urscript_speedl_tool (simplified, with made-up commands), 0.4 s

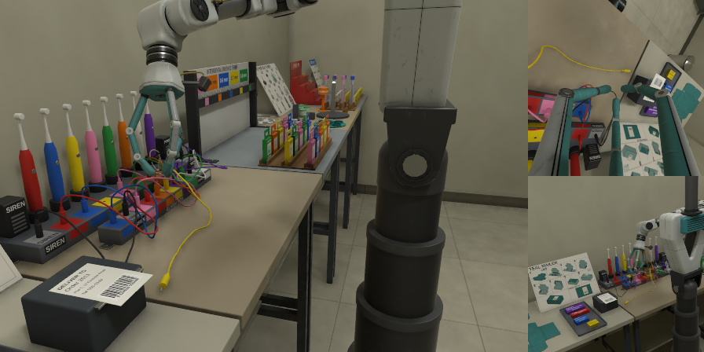R -194 224 731, 2 89 -45, -37 -41 -83, 22, tips 0 -17 199, 15 9 200, -15 9 200. Base. Camera 391, 0 31 95, 100 1 0

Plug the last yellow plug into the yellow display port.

speedl(in_tool([0.027, 0.020, 0.109, -0.17, 0.09, 0.69]), a=5)
rq_move(222)
set_thumb([0.000, 0.000, 0.000])
set_index([0.000, 0.000, 0.000])
set_middle([0.000, 0.000, 0.000])
set_base([0.000, 0.000, 0.000])
